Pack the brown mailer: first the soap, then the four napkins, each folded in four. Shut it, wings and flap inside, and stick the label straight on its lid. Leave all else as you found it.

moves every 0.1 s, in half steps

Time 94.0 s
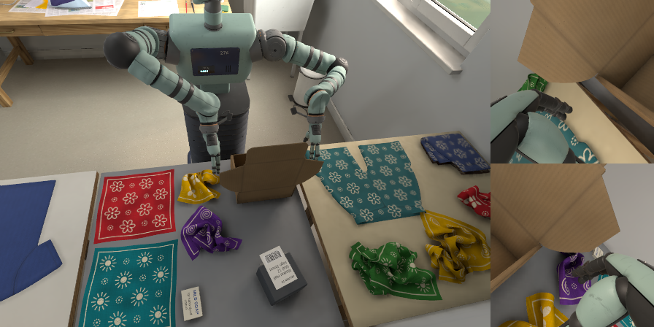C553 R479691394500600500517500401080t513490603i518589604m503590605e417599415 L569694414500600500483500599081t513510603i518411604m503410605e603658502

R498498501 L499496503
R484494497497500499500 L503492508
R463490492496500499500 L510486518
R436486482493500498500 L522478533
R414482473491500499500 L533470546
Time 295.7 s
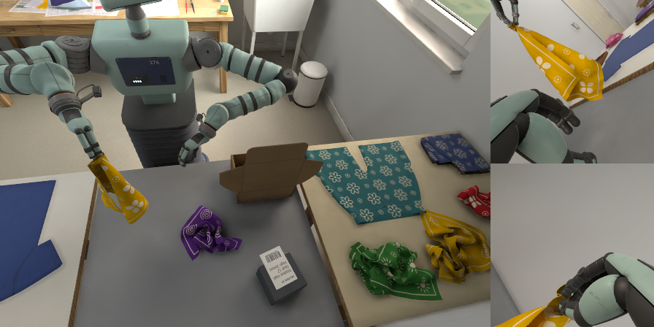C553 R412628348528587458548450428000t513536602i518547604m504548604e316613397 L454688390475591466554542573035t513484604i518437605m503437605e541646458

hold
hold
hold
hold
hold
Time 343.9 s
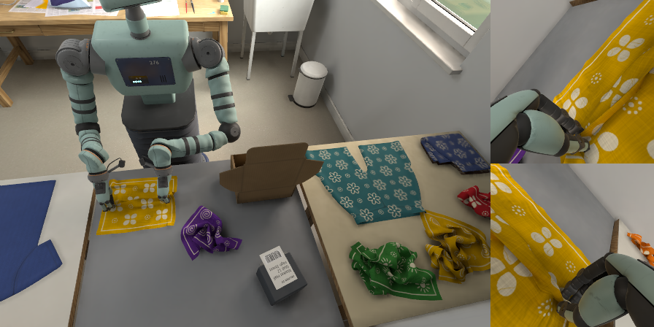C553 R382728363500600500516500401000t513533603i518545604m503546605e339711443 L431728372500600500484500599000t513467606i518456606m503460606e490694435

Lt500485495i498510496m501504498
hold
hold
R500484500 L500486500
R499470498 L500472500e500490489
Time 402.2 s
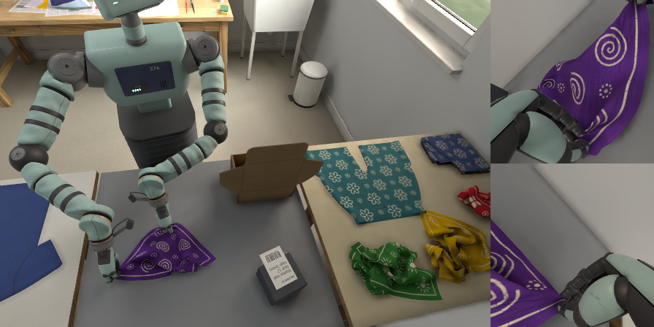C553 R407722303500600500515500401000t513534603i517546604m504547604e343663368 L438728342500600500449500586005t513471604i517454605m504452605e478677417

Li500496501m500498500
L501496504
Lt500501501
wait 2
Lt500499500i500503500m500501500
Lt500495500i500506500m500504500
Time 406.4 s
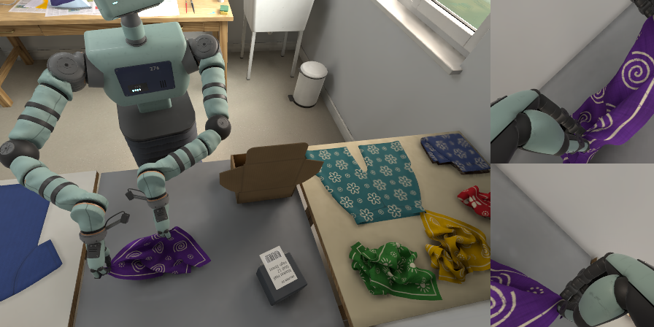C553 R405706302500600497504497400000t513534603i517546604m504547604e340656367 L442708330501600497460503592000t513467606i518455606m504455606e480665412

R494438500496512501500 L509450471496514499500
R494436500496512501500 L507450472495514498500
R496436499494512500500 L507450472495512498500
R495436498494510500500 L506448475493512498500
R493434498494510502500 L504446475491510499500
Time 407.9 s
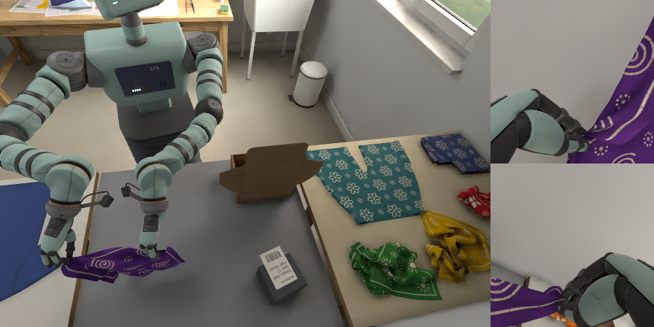C553 R400661295493597477474475407000t513534603i517546604m504547604e344637363 L447670302501597476493524597000t513467606i518455606m504455606e474641404

R499484498494504502500 L503486490
hold
hold
hold
hold
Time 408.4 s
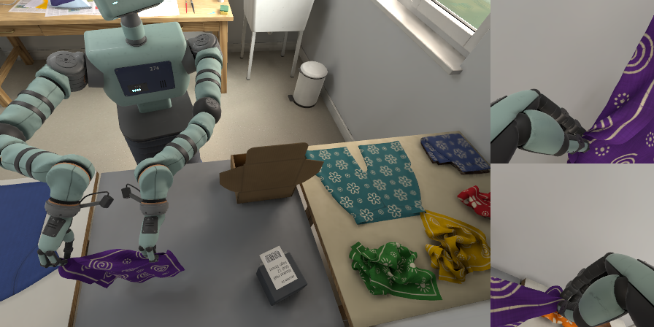C553 R400660295492596475473474407000t513534603i517546604m504547604e344636363 L447669301501597474494526596000t513467606i518455606m504455606e473640404

hold
R503496503 L503496508
R506496504 L503498509
L505498509
hold
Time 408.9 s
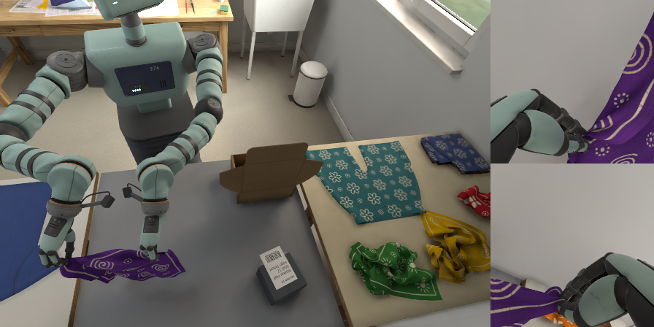C553 R401660295492596475473474407000t513534603i517546604m504547604e345636363 L447669302501597474494526596000t513467606i518455606m504455606e474641404

hold
hold
hold
hold
hold
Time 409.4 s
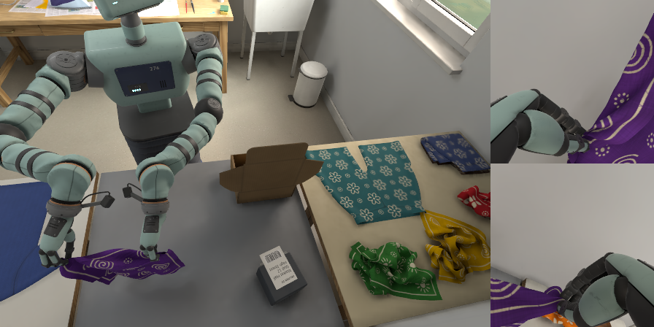C553 R400660295492596475473474407000t513534603i517546604m504547604e345636363 L447669302501597474494526596000t513467606i518455606m504455606e474641404

hold
hold
hold
hold
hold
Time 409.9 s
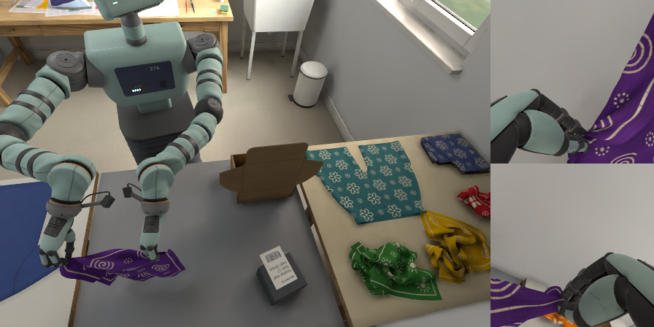C553 R400660295492596475473474407000t513534603i517546604m504547604e345636363 L447669302501597474494526596000t513467606i518455606m504455606e474641404

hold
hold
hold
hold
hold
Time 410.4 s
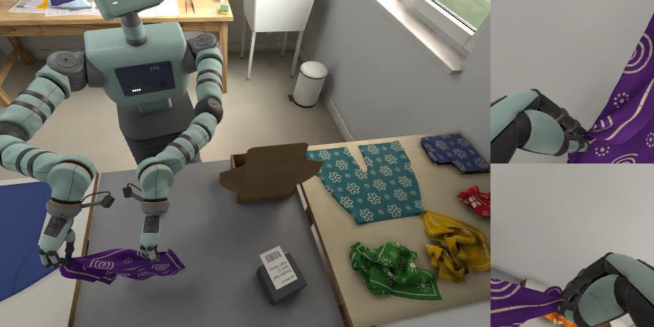C553 R400660295492596475473474407000t513534603i517546604m504547604e345636363 L447669302501597474494526596000t513467606i518455606m504455606e474641404

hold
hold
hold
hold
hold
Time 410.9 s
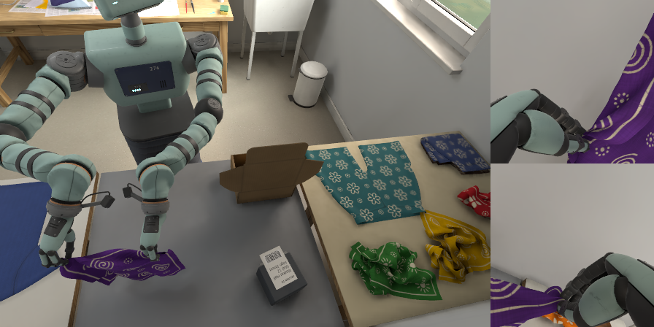C553 R400660295492596475473474407000t513534603i517546604m504547604e345636363 L447669302501597474494526596000t513467606i518455606m504455606e474641404

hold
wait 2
R500502513502498499500 L498502513500502500500
R499508522504496499500 L498508524502504499500
R496514531506494498500 L499514532506506500500
R496516537506494498500 L497518539509506501500e530516507
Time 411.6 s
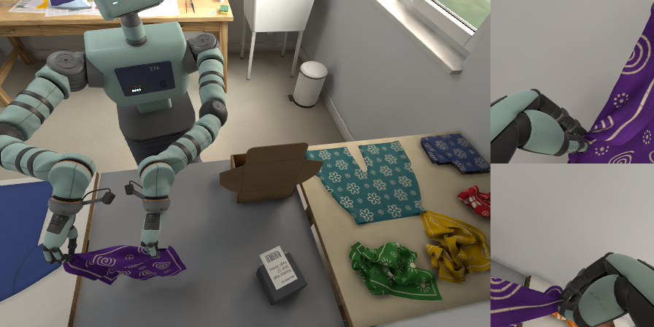C553 R400662298494597477475476406000t513534603i517546604m504547604e342637363 L447672305501597476497524597000t513467606i518455606m504455606e478644405

R495518540508494497500 L496520544509508501500e535518509
R493518541508492499500 L496520544508508499500
R496518542508492499500 L496518542509508501500
R496516544508492497500 L496516542507506502500
R494516544508492499500 L496514542506506500500
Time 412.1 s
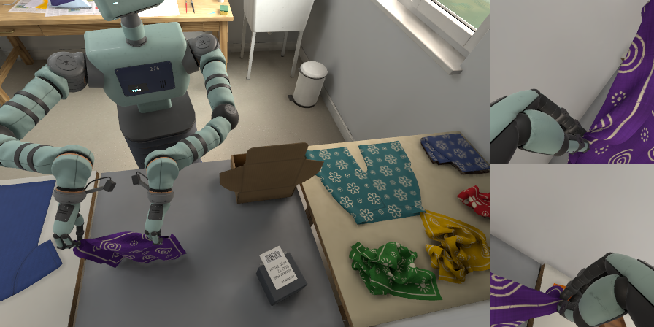C553 R398668309497599483482483403000t513534603i517546604m504547604e334640365 L445678316499599483503517599000t513467606i518455606m504455606e488649408

R494514544506492500500 L496514544506506500500
R494516544506492500500 L496514544506504500500
R494514544506492500500 L496514542506504500500
R496514544508492499500 L495512540506506500500
R496514542508492499500 L495514540508506499500
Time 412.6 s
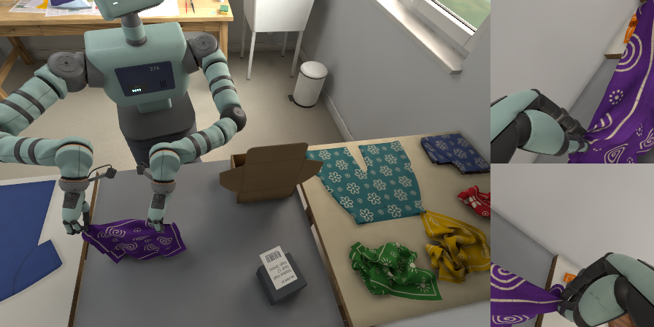C553 R397673321498599489489489401000t513534603i517546604m504547604e327641368 L443682327499599489508511599000t513467606i518455606m504455606e494654412

R496514542506492500500 L495514540508504499500
R494516542506494500500 L497514539506504500500
R496518544506496500500 L497516539506504500500
R496520542506498500500 L496518537508502499500
R495520540508500499500 L495518535506500500500
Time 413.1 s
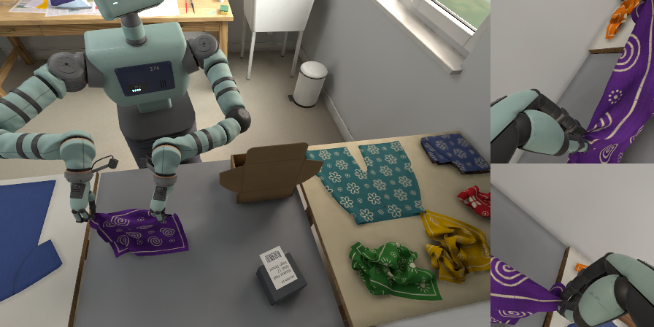C553 R395679332499600494494494400000t513534603i517546604m504547604e322641370 L442687338499600495512505599000t513467606i518455606m504455606e498658415

R497522539508500499500 L497518533506500500500
R497522539506500500500 L497520533508500499500
R496522537506500500500 L497520533508500499500
R494524538506500500500 L497520533506500500500e508504506
R494524538506500500500 L497520533506500498500e508504506
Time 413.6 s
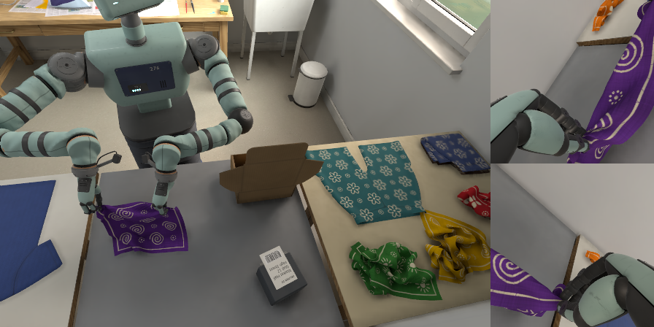C553 R393686342500600501494501400000t513534603i517546604m504547604e320643372 L441694346500600501511499599000t513467606i518455606m504455606e500661417

R496524537508500499500 L497518533506500500500
R496524537508500499500 L497518533506500500500
R497524539 L497518533508500499500
R497524539504500501500 L497520533508500499500
R497524539 L496520531508500499500
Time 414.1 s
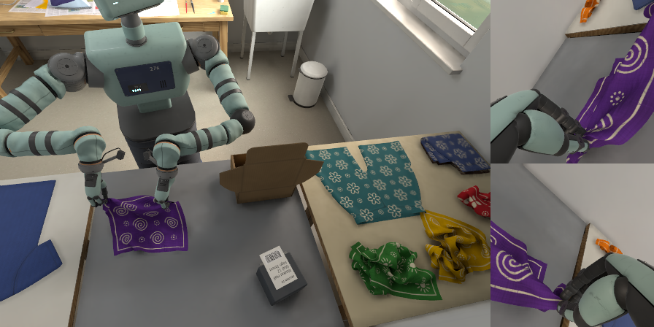C553 R392694352500600506494506400000t513534603i517546604m504547604e318646373 L439700355501600508511492599000t513467606i518455606m504455606e502663419

R497524539 L496518531508500499500
R496524537 L496518531508500499500
R496524537502500499500 L496518531506500498500
R495526540 L496518531506500498500
R494524538 L498518530508500499500
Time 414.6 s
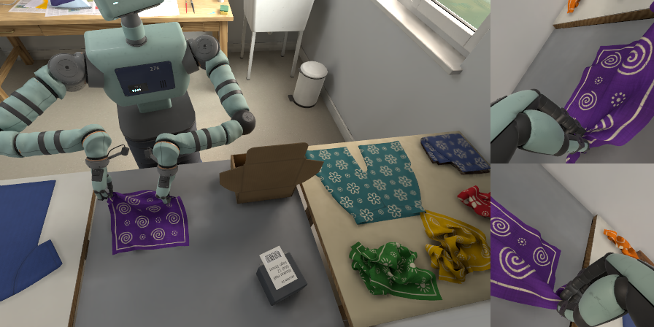C553 R390702362501600508494508400000t513534603i517546604m504547604e317650374 L438706363502599514511486598000t513467606i518455606m504455606e503666421

R496524537 L498518530508500499500
R498524537 L497518529508500499500
R498520530503500501500 L498514524506500500500
R497512522 L498508518504500501500
R498506513 L499502509
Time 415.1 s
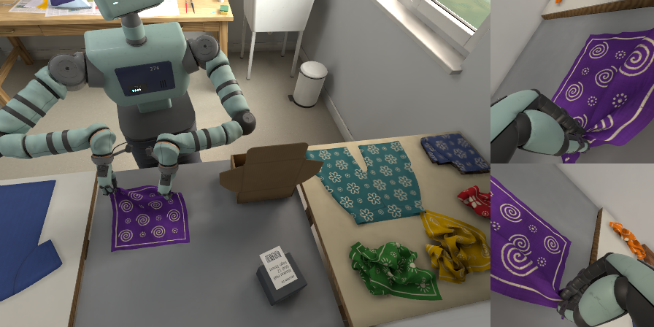C553 R389708370500600509494509401000t513534603i517546604m504547604e318655375 L437711370502598521511479597000t513467606i518455606m504455606e503668422

L499498504
hold
hold
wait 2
L500498500
hold
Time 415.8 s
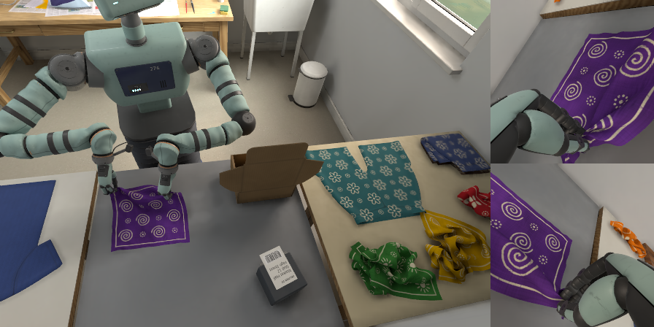C553 R389708371500600509494509401000t513534603i517546604m504547604e318655375 L437711370502598521511479597000t513467606i518455606m504455606e503668422

L500496500
hold
hold
hold
R501502508 L501500508
R499510515 L499504515
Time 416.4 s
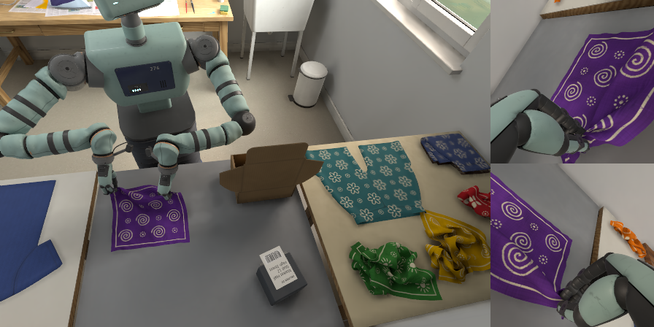C553 R389709371500600509494509401000t513534603i517546604m504547604e318656375 L437711370502598521511479597000t513467606i518455606m504455606e503668422

R497516522 L499510522
R498522526 L498516524
R499526528 L498520524
R497528527 L498520524
R496528525 L498522524498500501500
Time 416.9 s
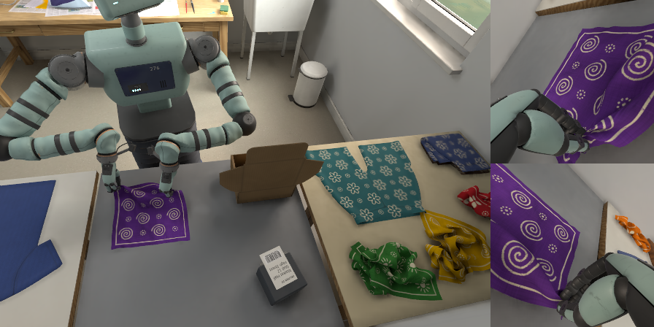C553 R388716377500600509494509401000t513534603i517546604m504547604e318662377 L436716376502598521511479597000t513467606i518455606m504455606e504672425

R498528524 L497524522496500499500
R498528524 L498526520494500500500
R499528522 L498528518492500501500
R499524515 L499524515492500501500
R500516511 L500516511
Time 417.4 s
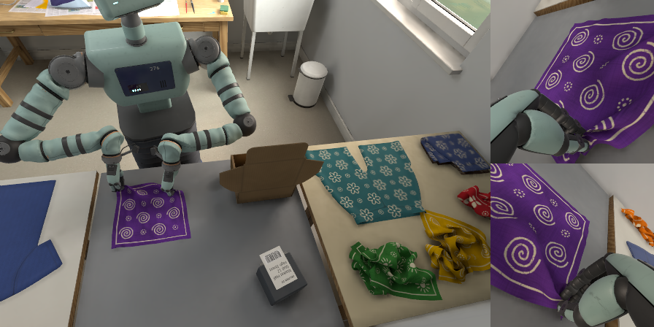C553 R387724383500600509494509401000t513534603i517546604m504547604e318669381 L435724380502599515511485598000t513467606i518455606m504455606e505678430

R501506508 L500508506498500501500
hold
hold
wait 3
R500498500
hold
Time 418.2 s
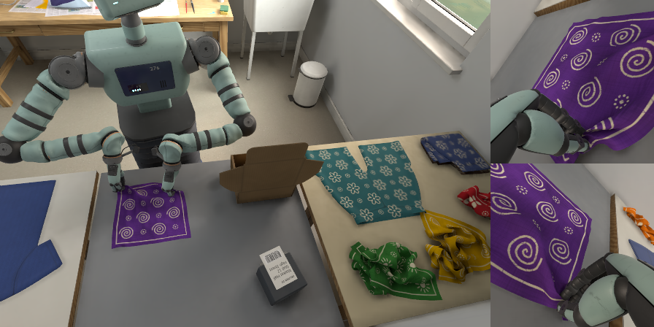C553 R387725383500600509494509401000t513534603i517546604m504547604e318670381 L435725380502599514511486598000t513467606i518455606m504455606e505679431

hold
hold
R498498501502496499500t500502500i500499500m500501501 L503498508490500501500t501488496i499507497m500503498
R498498501506494500500t500492501i501508501m500509501 L504500511482500502500t500502499i500495500m499493500
R499496503t500481502i501519502m500518502 L505500513486500503500t500517499i500484500m500485499
R496496501502498499500t500477502i501521501m500516501 L505498513t500523499i499481500m500482500
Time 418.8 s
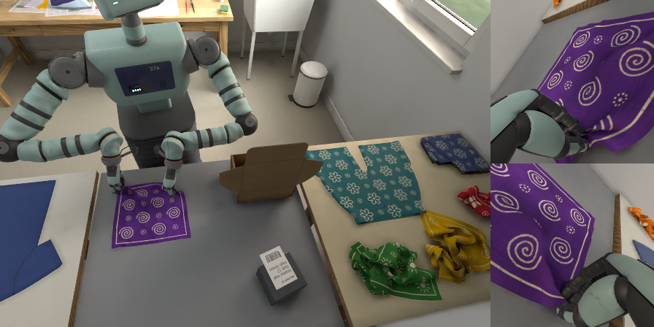C553 R387726383500599512497512401013t513528604i518552605m504554605e317668381 L436726382500600506511494599006t513469605i518451606m503450606e507681434

R496498501t500483501m500514500 L504498511i500481499m500486499
R495498504 L504496511m500489500
R495496504 L505496513
R495496504 L505496513i500498500m500496500
R495496504 L505498513
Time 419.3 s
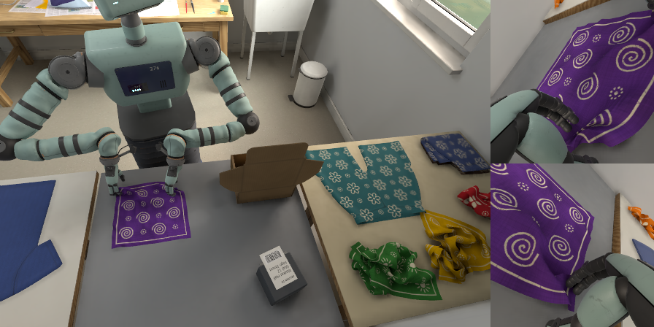C553 R386725383500599512498512401044t513511605i518568605m503568605e315667382 L437725384500600505511495599044t513489605i518432605m503433606e508682436

R495496504 L505498513
L507496513
R496496501 L506496511
R498492501e501488496 L505490509
R500486500e501490496 L505484509
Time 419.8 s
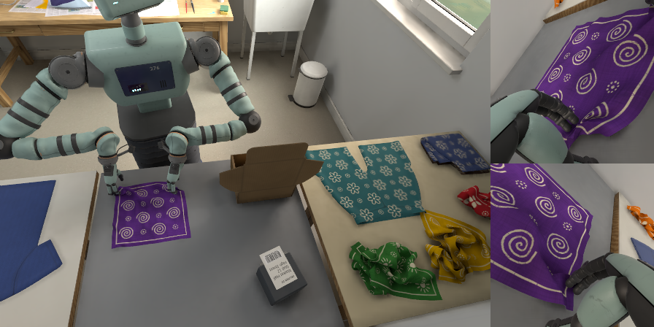C553 R384725383500599512498512401044t513511605i518568605m503568605e314665382 L438725387500600505511495599045t513490605i518432605m503432605e510681438

R503478497e492516513 L505480507
R503474490498498501500e485536531 L506476504
R508470480496490499500e490520518 L508470493500490500500
R519468468492482501500e501494496 L509468478499480498500
R534468452489478500500e515482478 L511466458500478500500
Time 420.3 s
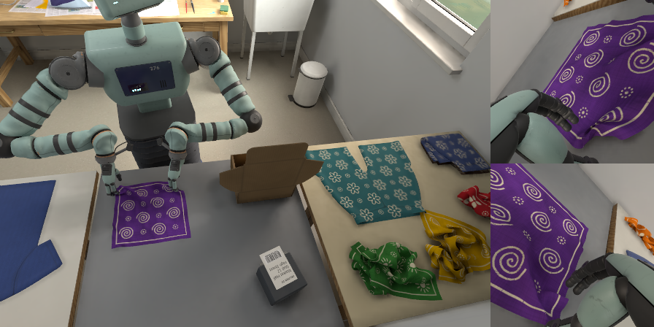C553 R386718378499600509505509401044t513511605i518568605m503568605e312668384 L440718386500600505504495600045t513490605i518432605m503432605e510679436

R542466445491478499500 L513466447500480500500
R528478465 L509478465500486500500
R511488490497496499500
hold
L499496504
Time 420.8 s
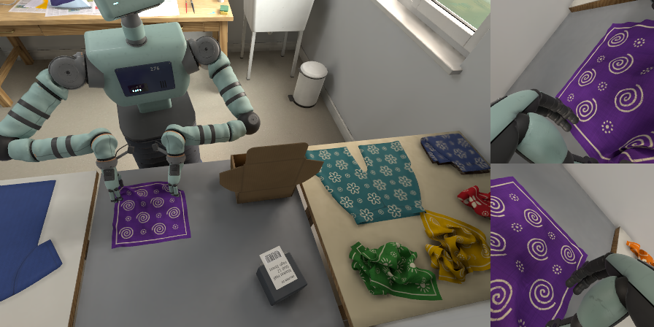C553 R393714370499600505515505401044t513511605i518568605m503568605e315665381 L442714378499600505493495600045t513490605i518432605m503432605e508677432

hold
hold
R500500500
L503500501
hold
